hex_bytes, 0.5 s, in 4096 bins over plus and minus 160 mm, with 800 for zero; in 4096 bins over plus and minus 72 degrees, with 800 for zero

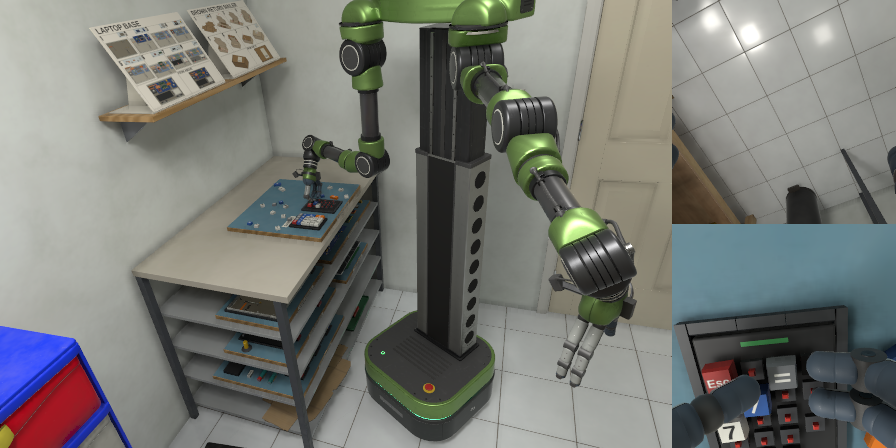R -181 860 1747, 1 100 2, 36 -2 93, 26, tips 0 -22 129, 12 21 131, -12 21 131. L 382 611 560, 0 100 1, 78 0 63, 126, tips 0 75 145, 12 -74 147, -12 -74 147. Base. Camera 906, -5 49 87, 100 10 0

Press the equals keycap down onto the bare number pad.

7FB8C38567727FE7FCCBC800800800800800800800800800800800800800800800000800800800800800800800800800800800800
